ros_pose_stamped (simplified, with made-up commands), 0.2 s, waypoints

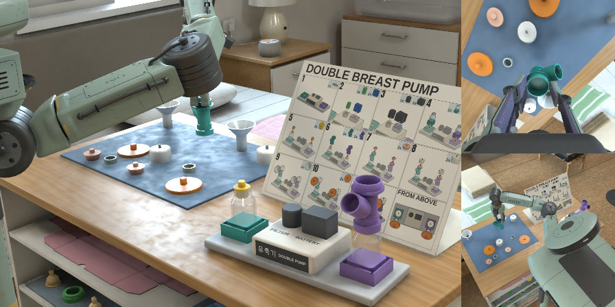R 760 71 160, 1 0 -100, 81 59 1, 41. Base. Camera -326 -1173 634, 64 68 -35, 71 -70 -5
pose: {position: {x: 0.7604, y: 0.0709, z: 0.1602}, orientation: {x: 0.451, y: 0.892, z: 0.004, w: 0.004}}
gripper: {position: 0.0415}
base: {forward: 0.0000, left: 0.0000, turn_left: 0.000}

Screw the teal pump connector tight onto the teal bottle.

pose: {position: {x: 0.7304, y: 0.0251, z: 0.1702}, orientation: {x: 0.497, y: 0.868, z: 0.000, w: 0.001}}
gripper: {position: 0.0307}
base: {forward: -0.0001, left: 0.0000, turn_left: 0.000}
